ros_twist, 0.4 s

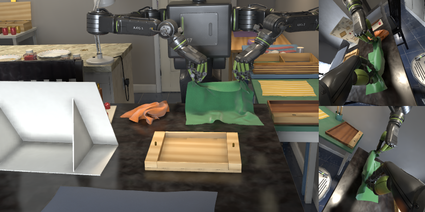R 386 4 1040, 0 1 -100, 17 99 1, 0, tips 14 38 124, 24 46 124, 5 47 123, -10 42 56, -22 42 51. L 390 183 1042, 1 1 -100, -38 92 1, 0, tips 18 -57 118, 24 -65 125, 4 -33 117, -10 -43 56, -22 -42 51. Base. Camera 1840 70 1482, -93 -14 -35, -13 99 -4

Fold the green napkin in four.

right_twist: {linear: {x: -0.047, y: -0.001, z: -0.031}, angular: {x: 0.00, y: 0.00, z: 0.00}}
right_gripper: {position: 0.000}
right_thumb: {thumb_x: 0.000, thumb_y: 0.000, thumb_z: 0.000}
right_index: {index_x: 0.000, index_y: 0.000, index_z: 0.000}
right_middle: {middle_x: 0.000, middle_y: 0.000, middle_z: 0.000}
right_ring: {ring_x: 0.000, ring_y: 0.000, ring_z: 0.000}
right_little: {little_x: 0.000, little_y: 0.000, little_z: 0.000}
left_twist: {linear: {x: -0.048, y: -0.001, z: -0.030}, angular: {x: -0.02, y: 0.01, z: -0.02}}
left_gripper: {position: 0.000}
left_thumb: {thumb_x: 0.000, thumb_y: 0.000, thumb_z: 0.000}
left_index: {index_x: 0.000, index_y: 0.000, index_z: 0.000}
left_middle: {middle_x: 0.000, middle_y: 0.000, middle_z: 0.000}
left_ring: {ring_x: 0.000, ring_y: 0.000, ring_z: 0.000}
left_little: {little_x: 0.000, little_y: 0.000, little_z: 0.000}
cmd_vel: {linear: {x: 0.000, y: 0.000}, angular: {z: 0.000}}
